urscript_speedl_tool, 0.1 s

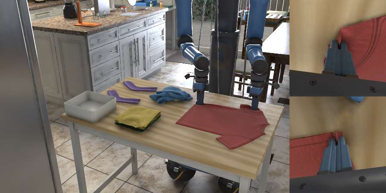R 279 710 1476, 0 100 0, 53 0 85, 4. L 546 710 1394, 0 100 0, -53 0 -85, 4. Base. Camera 1505, -1 41 91, 100 3 0

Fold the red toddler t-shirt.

speedl(in_tool([-0.008, -0.006, -0.030, 0.00, 0.00, 0.00]), a=5) # right
rq_move(255) # right
speedl(in_tool([-0.006, 0.009, -0.060, 0.00, 0.00, 0.00]), a=5) # left
rq_move(255) # left
set_base([0.000, 0.000, 0.00])
